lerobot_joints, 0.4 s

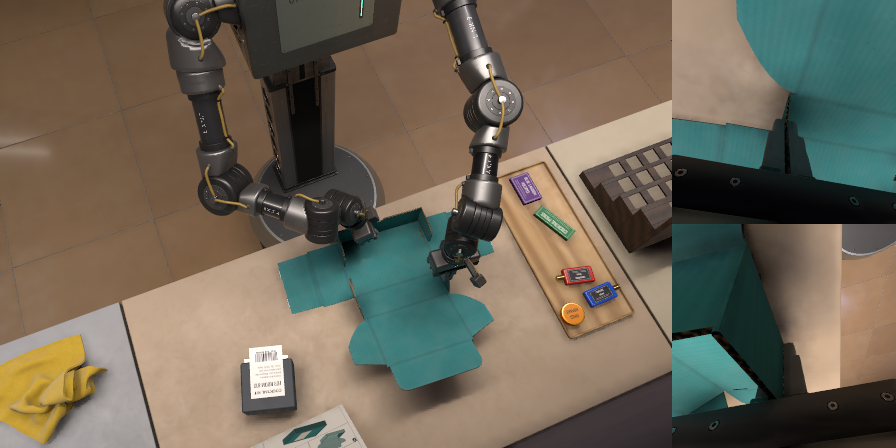R joints 36 13 -52 87 -74 -41 46, 449 -4 887, 6 42 -91, -99 10 -2, 3. L joints 72 3 -93 41 -68 -12 -60, 640 108 921, 11 -2 -99, -11 -99 1, 2. Torso joints 909. Base. Camera 933 -322 2251, -36 16 -92, 39 92 1
{"right_j1.pos": 35.5, "right_j2.pos": 12.8, "right_j3.pos": -52.5, "right_j4.pos": 87.1, "right_j5.pos": -74.5, "right_j6.pos": -40.7, "right_j7.pos": 45.7, "right_grip.pos": 3, "left_j1.pos": 71.8, "left_j2.pos": 2.6, "left_j3.pos": -93.3, "left_j4.pos": 41.0, "left_j5.pos": -67.8, "left_j6.pos": -11.5, "left_j7.pos": -59.5, "left_grip.pos": 2, "t1.pos": 908.9, "forward.pos": 0.0, "left.pos": 0.0, "turn_left.pos": 0.0}

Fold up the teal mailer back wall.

{"right_j1.pos": 35.5, "right_j2.pos": 12.7, "right_j3.pos": -52.5, "right_j4.pos": 87.1, "right_j5.pos": -74.5, "right_j6.pos": -40.8, "right_j7.pos": 46.1, "right_grip.pos": 0, "left_j1.pos": 71.9, "left_j2.pos": 2.4, "left_j3.pos": -93.5, "left_j4.pos": 40.7, "left_j5.pos": -67.8, "left_j6.pos": -11.5, "left_j7.pos": -59.7, "left_grip.pos": 0, "t1.pos": 908.9, "forward.pos": 0.0, "left.pos": 0.0, "turn_left.pos": 0.0}
